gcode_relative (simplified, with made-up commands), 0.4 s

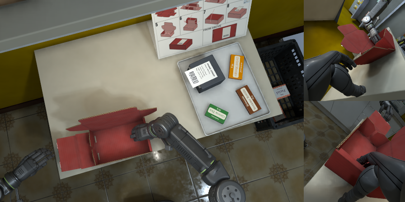R 609 -92 20, 0 -12 -99, 2 99 -12, 81, tips 13 -10 103, 18 89 104, 3 90 105, -11 90 103, -23 86 87. L 598 301 70, 29 -49 -82, -42 70 -57, 50, tips 13 -10 105, 18 -72 106, 4 -74 105, -11 -73 102, -23 -72 92. Base. Camera 538 -101 1052, 20 -4 -98, -21 -98 0

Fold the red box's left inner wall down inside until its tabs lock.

T1 G91 G1 X0.0 Y0.0 Z0.0 A0.0 B0.0 C0.0 S80.1
T2 G91 G1 X6.3 Y-41.6 Z8.9 A-6.0 B-4.0 C-4.7 S43.4
T2 M100 (thumb) 0.1 -2.5 0.0
T2 M100 (index) 0.3 2.0 0.0
T2 M100 (middle) 0.0 3.1 -0.4
T2 M100 (ring) 0.0 1.8 0.0
